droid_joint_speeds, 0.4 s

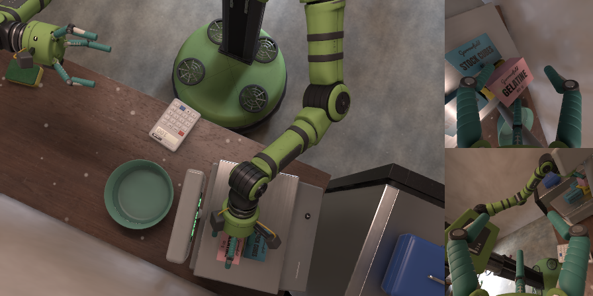R joints 39 36 -11 96 -51 89 -43, 438 -118 406, -19 98 -7, 97 18 -17, 102. L joints 53 32 -36 80 -153 77 125, 693 294 213, 65 14 -75, 74 15 66, 91. Torso joints 788. Camera 619 239 1153, -15 -7 -99, -41 91 0

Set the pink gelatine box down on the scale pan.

[0.00, 0.00, 0.00, 0.00, 0.00, 0.00, 0.00, 0.00, 0.09, 0.02, -0.18, -0.16, 0.08, -0.16, 0.05, 0.11, 0.001]
